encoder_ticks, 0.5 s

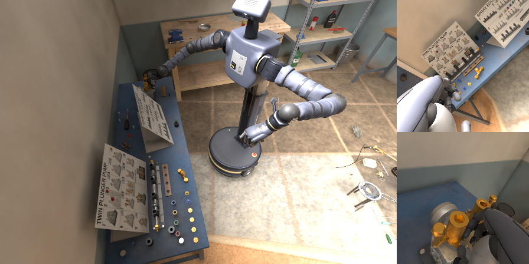R joints 24 61 -37 89 19 -72 116, 552 -534 894, 36 1 -93, 16 -99 5, 5, tips 18 32 107, 18 62 108, 7 43 74, -10 40 66, -21 39 60. L joints 111 100 -94 109 104 -71 -19, 419 460 1153, 0 0 -100, -88 48 0, 23, tips 17 -21 106, 16 -73 108, 6 -44 74, -10 -40 66, -21 -39 60. Torso joints 773. Base. Camera 874 774 1860, -32 -55 -77, -84 54 -4
2323,2742,1622,3066,2260,1233,3363,5,18,32,107,18,62,108,7,43,74,-10,40,66,-21,39,60,3307,3181,976,3287,3231,1240,1832,23,17,-21,106,16,-73,108,6,-44,74,-10,-40,66,-21,-39,60,773,0,0,2048

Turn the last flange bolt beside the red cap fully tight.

2322,2767,1603,3066,2277,1290,3337,5,18,32,107,18,62,108,7,43,73,-10,41,66,-21,39,60,3308,3180,977,3286,3231,1238,1833,23,17,-21,106,16,-73,108,6,-44,74,-10,-40,66,-21,-39,60,772,0,0,2048
